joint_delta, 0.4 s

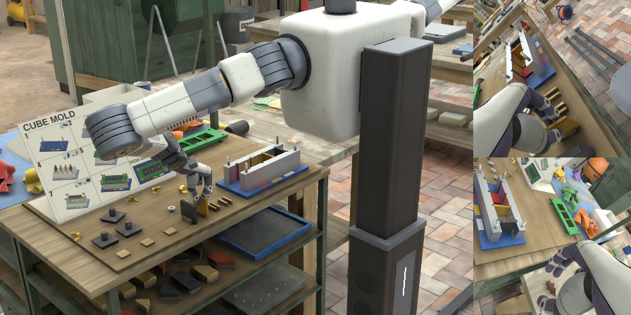R joints 6 104 -36 120 114 -23 -37, 397 -378 202, 0 0 -100, 74 67 0, 36, tips 15 22 124, 24 72 125, 6 73 125, -10 40 66, -21 39 60. L joints 57 65 -95 113 94 -36 -55, 367 197 65, 0 0 -100, -3 100 0, 2, tips 15 -37 124, 23 -54 126, 7 -54 125, -10 -40 63, -21 -39 57. Torso joints 818. Base. Camera -837 1092 861, 69 -59 -41, -67 -75 -4

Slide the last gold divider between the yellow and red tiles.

R500498501498500498499499t500500500i500500500m500500500r500500500l500500500 L586480516579458438655498t501491497i499505498m500504498r500500496l500500497 B500500500
